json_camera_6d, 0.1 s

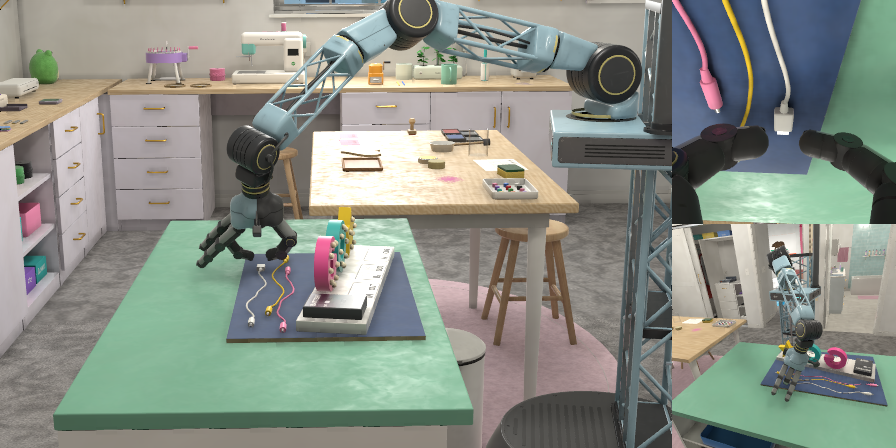R -167 74 2164, 1 81 58, -100 2 -1, 24, tips 0 -25 158, 30 125 157, 0 23 160, -30 124 157. Camera 1445, -1 -97 -25
{"arm": {"position": [-0.167, 0.074, 2.164], "rotation": [0.017, 0.582, -0.813, -1.000, 0.015, -0.009], "gripper": 0.024, "thumb": [0.000, -0.025, 0.158], "index": [0.030, 0.125, 0.157], "middle": [0.000, 0.023, 0.160], "ring": [-0.030, 0.124, 0.157]}}

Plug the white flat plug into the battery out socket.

{"arm": {"position": [-0.167, 0.091, 2.166], "rotation": [0.014, 0.683, -0.730, -1.000, 0.009, -0.011], "gripper": 0.024, "thumb": [0.000, -0.025, 0.158], "index": [0.030, 0.124, 0.157], "middle": [0.000, 0.023, 0.160], "ring": [-0.030, 0.124, 0.157]}}
